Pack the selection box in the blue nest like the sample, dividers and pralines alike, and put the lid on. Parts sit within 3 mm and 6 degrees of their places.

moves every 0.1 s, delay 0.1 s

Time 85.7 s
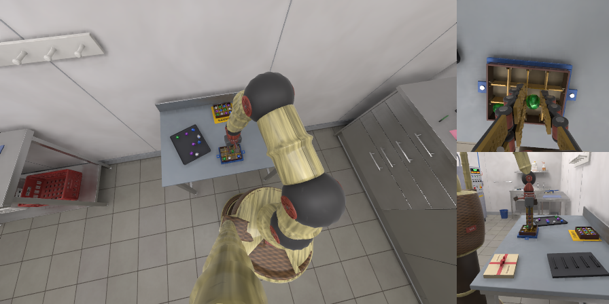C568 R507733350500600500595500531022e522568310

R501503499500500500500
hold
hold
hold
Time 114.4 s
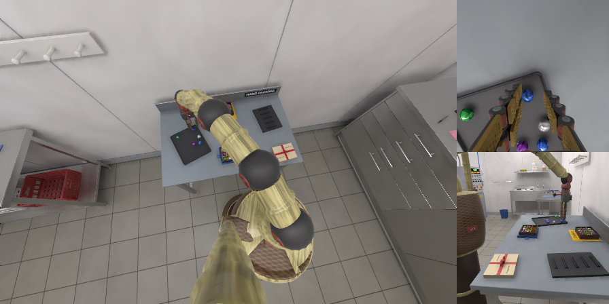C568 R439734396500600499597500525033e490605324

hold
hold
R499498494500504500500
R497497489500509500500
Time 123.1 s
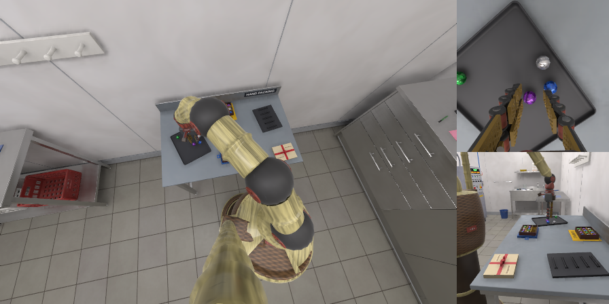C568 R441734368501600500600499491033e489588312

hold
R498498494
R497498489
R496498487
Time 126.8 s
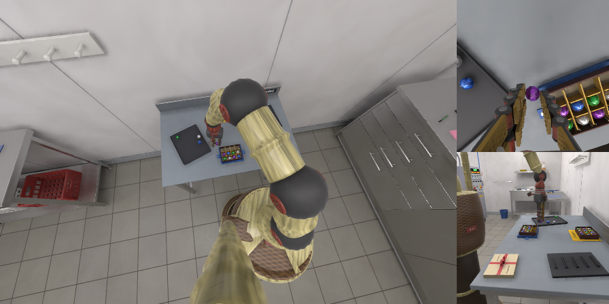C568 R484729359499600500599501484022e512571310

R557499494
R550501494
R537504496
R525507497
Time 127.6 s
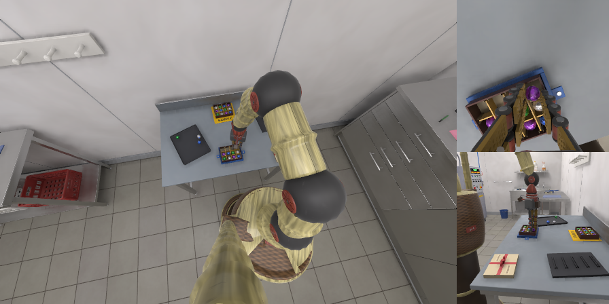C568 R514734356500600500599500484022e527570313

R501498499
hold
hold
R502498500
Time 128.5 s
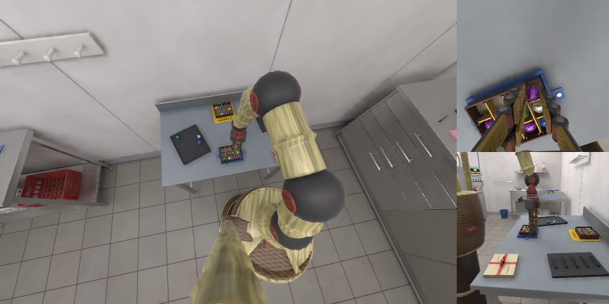C568 R515734356500600500599500484022e528570314

R501498499
hold
hold
hold
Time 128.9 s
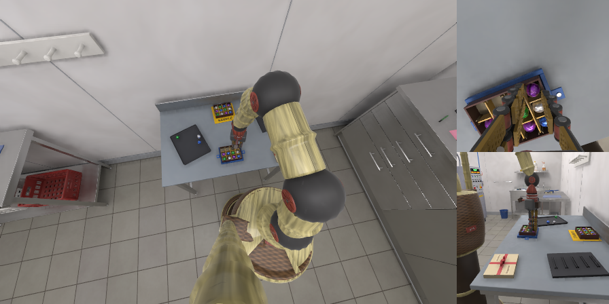C568 R515734356500600500599500484030e528570314

R498496499
R494491500
R482489502500499501500
R467492505500497501500
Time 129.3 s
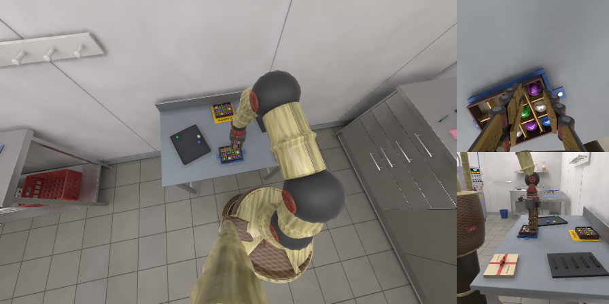C568 R513732357500600500599500484033e526569312

R454496508500496500500
R447498509500496500500
R444499510500496500500
R444499509500496500500
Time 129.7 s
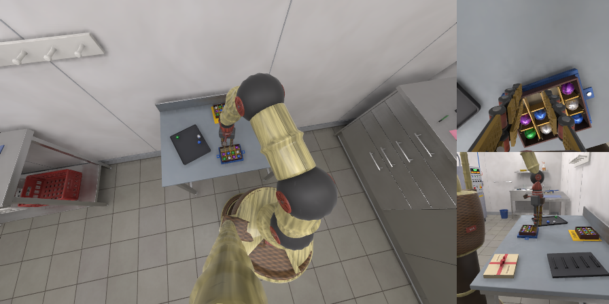C568 R495731360500600500599500488034e517571313

R444498510501495501500
R445498509501495501500
R444498509500496501500
R444498510500496501500
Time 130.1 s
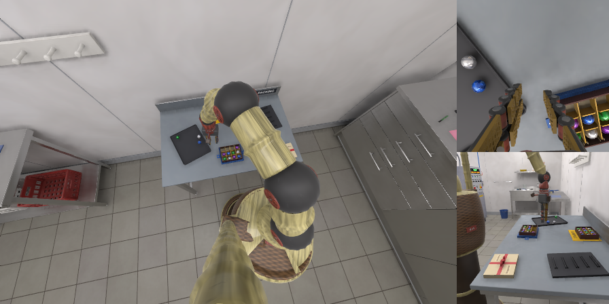C568 R472731365501600500600499495034e505577312

R444499510500496501500
R444499510500496502500
R444498510500495502500
R444497510501495501500
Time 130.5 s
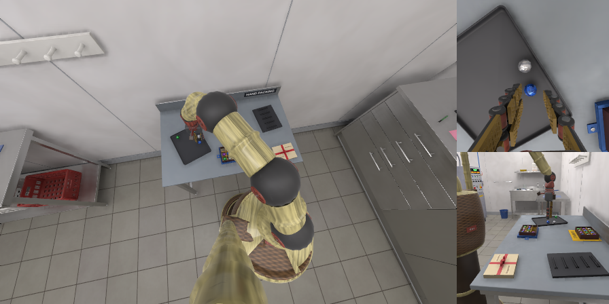C568 R448731369501600499600499501034e493586313

R445498509501496501500
R446499509501496501500
R452499508500497501500
R460500507500497501500
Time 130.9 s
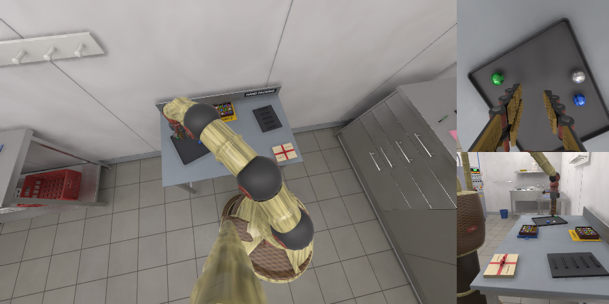C568 R424731374501600500600499508034e482598313

R473503505
R485505502501499501500
R495504500501499501500
R499501499
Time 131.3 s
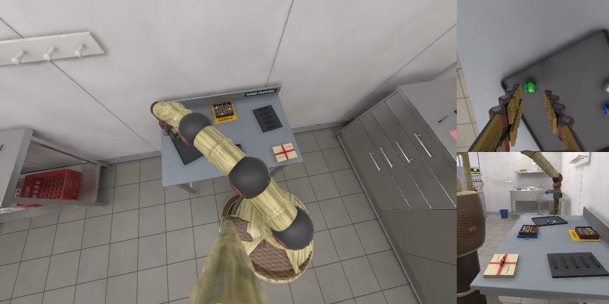C568 R411733376501600499599499511034e476608314

hold
hold
hold
hold
R502498498
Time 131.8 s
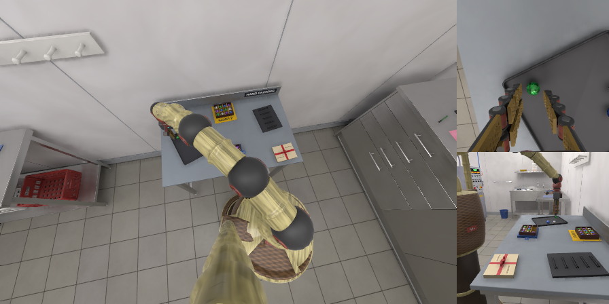C568 R410734377500600500599500511034e475609314

hold
R502497498
hold
hold
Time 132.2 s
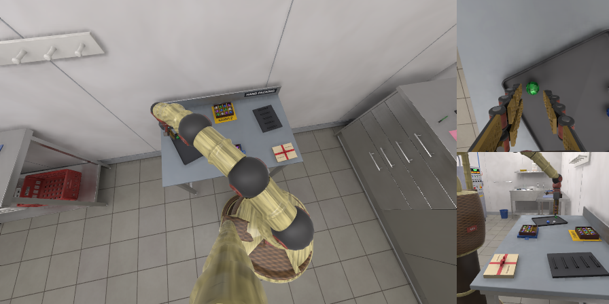C568 R411734377500600500599500511034e476609314

hold
R501505499
R501513499
R502515498
R501510499
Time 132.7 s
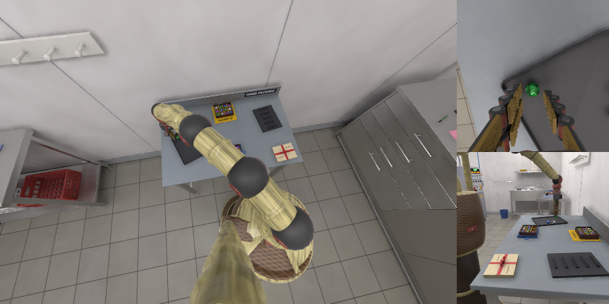C568 R410737377500600500599500511034e475612314

R501504498
hold
hold
hold
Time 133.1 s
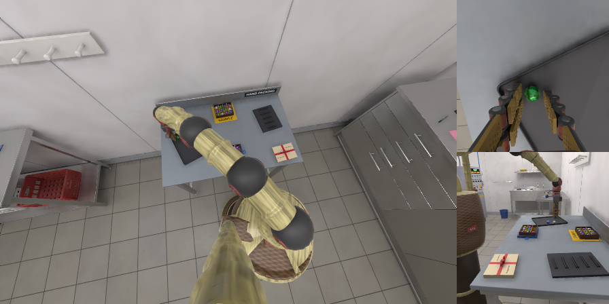C568 R411740376500600500599500511034e475614314

R501498499500500500486
hold
hold
hold
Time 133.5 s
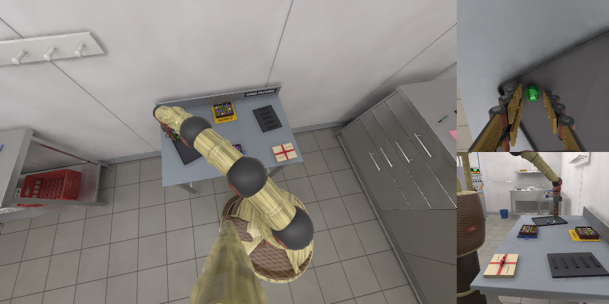C568 R411740377500600500599500511034e475614314

hold
hold
hold
hold
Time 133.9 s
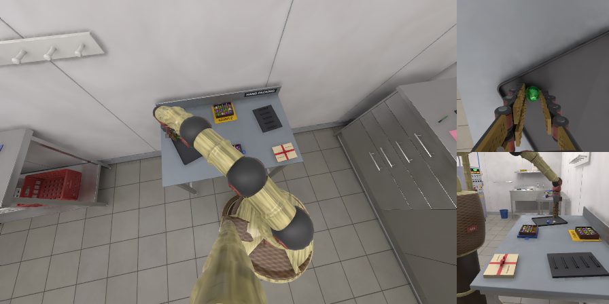C568 R411740377500600500599500511023e475614314

R501496499
R501490499
R503481498
R512474495
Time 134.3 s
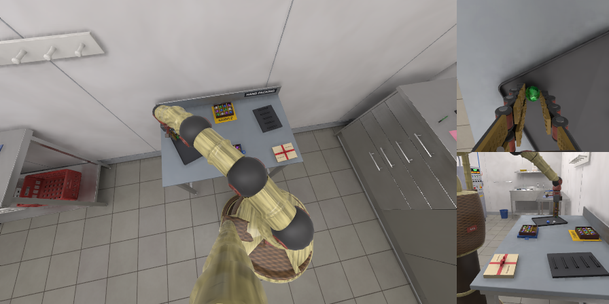C568 R411738377500600500599500511022e475613314

R524471492
R540479489
R552489485
R558497483
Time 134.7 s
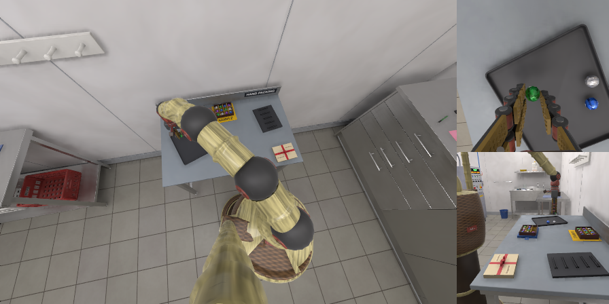C568 R423729373500600500599500511022e481598313

R557497484500500500500
R557499484
R557498484
R557498484
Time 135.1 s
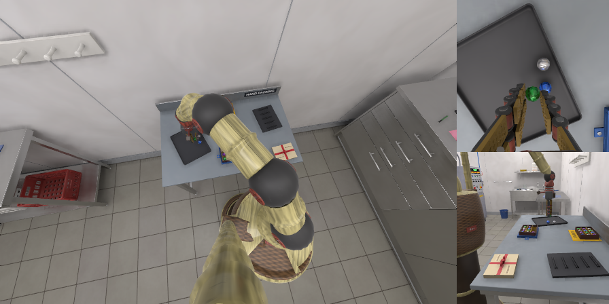C568 R447729367499600500599501511022e492584311

R557498484
R557498484
R557498484
R556498484
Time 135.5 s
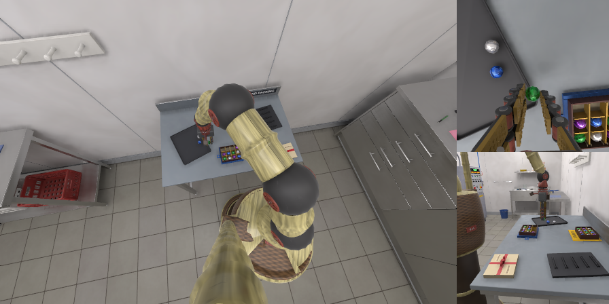C568 R470729361499600500599501511022e503575310

R555498484
R549499486
R542501488
R530504491
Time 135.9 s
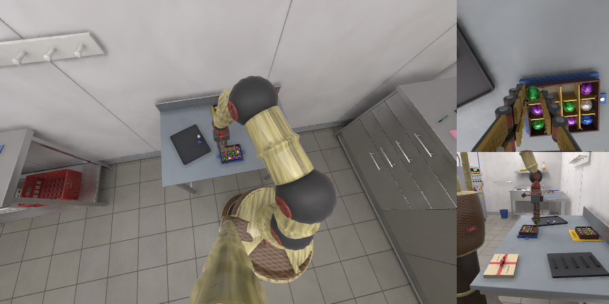C568 R492730355499600500599501511022e514569309

R519507494
R509508497
R504507498
R501503498
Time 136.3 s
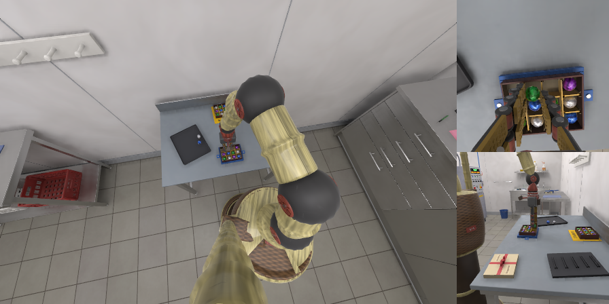C568 R499733353500600500599500511022e518570310

R501500498
hold
hold
R501498499500500500511
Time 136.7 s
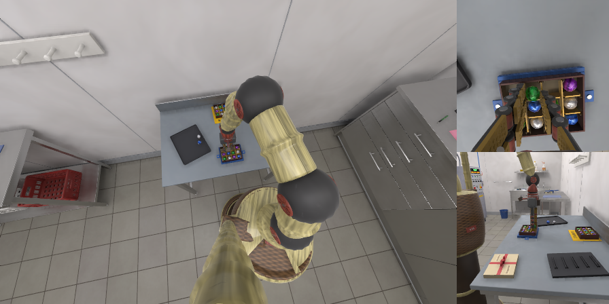C568 R499734353500600500599500511022e518571311

hold
hold
hold
hold
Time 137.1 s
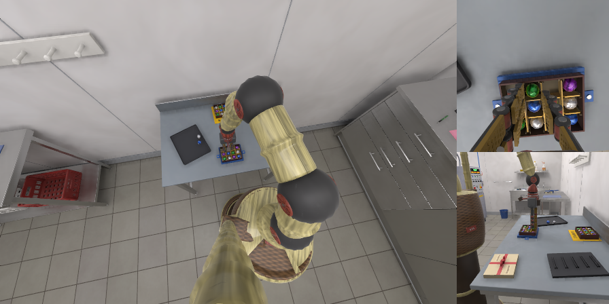C568 R499734353500600500599500511030e518571311

hold
R499496500
R495491501
R485489505
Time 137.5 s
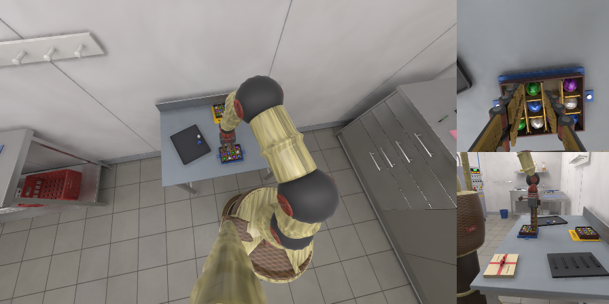C568 R499733353500600500599500511033e518571311

R472492511
R461496517
R453498521
R451499521
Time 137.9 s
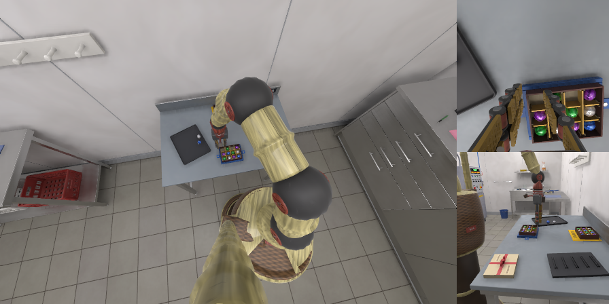C568 R485731359500600500599500511033e513572311

R450498520
R452497520
R454498519
R460499517
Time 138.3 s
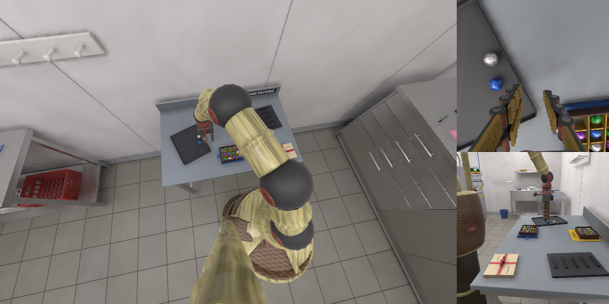C568 R465731368501600499599499511033e503579313

R467501514
R477502510
R487505504
R495504500
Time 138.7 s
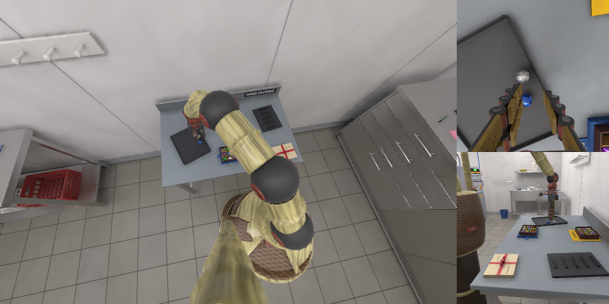C568 R452732374501600499599499511033e496586315

R500502499
hold
hold
hold
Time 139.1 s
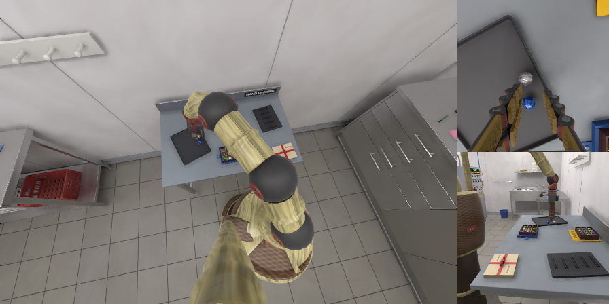C568 R451734374500600500599500511033e495588316

R499498494
R497498489
R497497488
R497497490
hold
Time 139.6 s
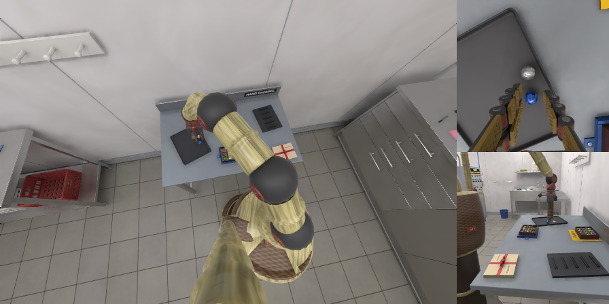C568 R450734371500600500599500511033e494587314

R500498497
hold
R501498498
hold
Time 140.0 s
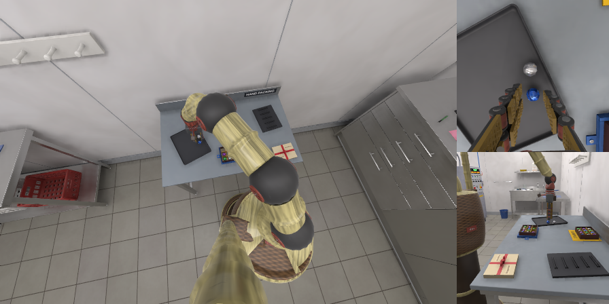C568 R449734370500600500599500511033e494587314

hold
hold
R500498498
hold
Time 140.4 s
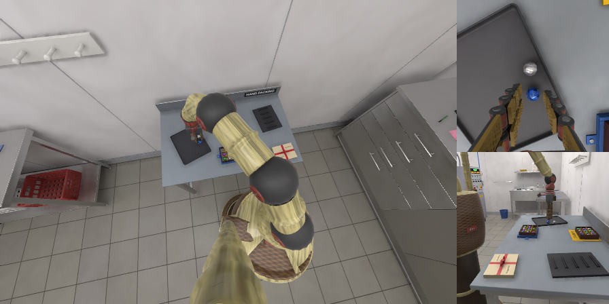C568 R449734370500600500599500511033e494587314

hold
hold
R501506499
R502513499
R502515499
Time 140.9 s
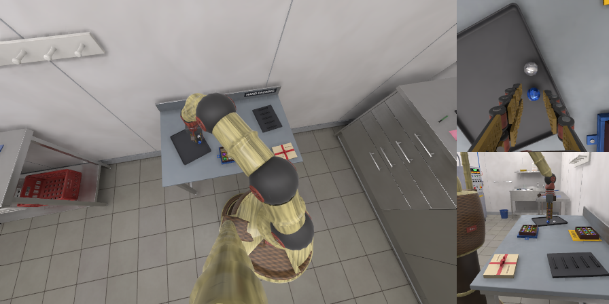C568 R449735370500600500599500511033e493587314

R501511500
R501505499
hold
hold
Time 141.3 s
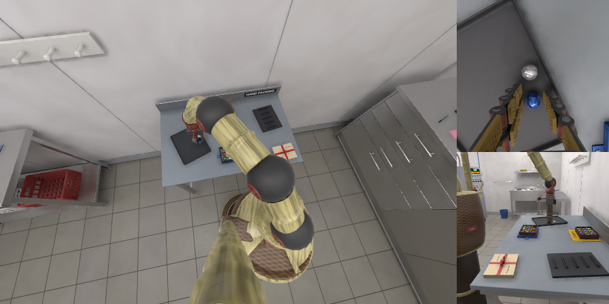C568 R450740370500600500599500511033e492591315

hold
R500498499500500500487
hold
hold
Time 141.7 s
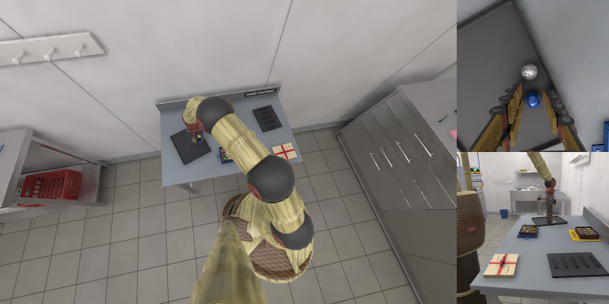C568 R449740370500600500599500511033e492591315

hold
hold
hold
hold
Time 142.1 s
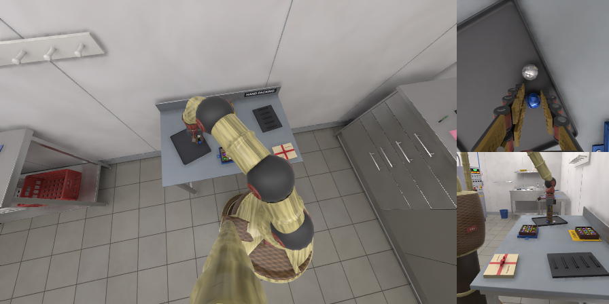C568 R449740370500600500599500511024e492591315

hold
R501497498500500500497
R501490498500500500497
R503481498
R514473497
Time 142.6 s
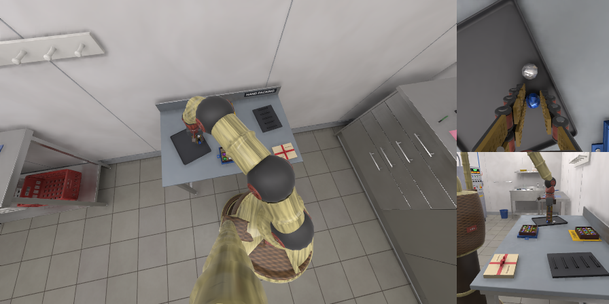C568 R450739370500600499599500511023e493590315

R528472494
R544480490
R555491488
R560498486
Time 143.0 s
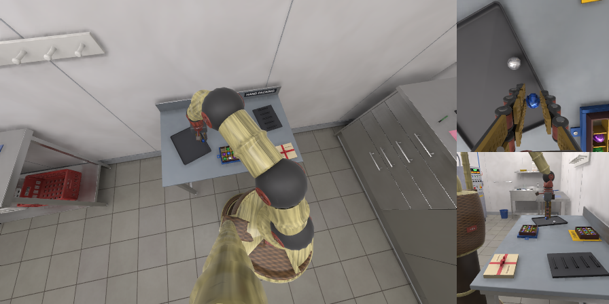C568 R460729368500600500599500511023e500579312

R560498487
R559498487
R558498486
R553499487
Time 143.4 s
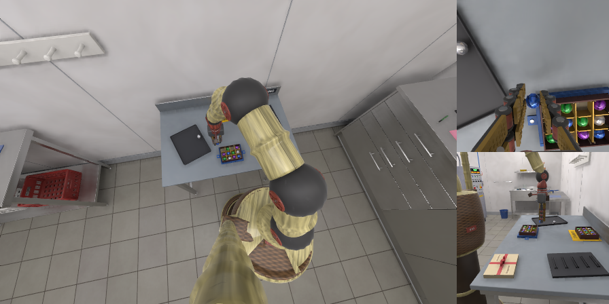C568 R485729363499600500599501511022e512572312

R546501489
R534505492
R522508495
R510508497
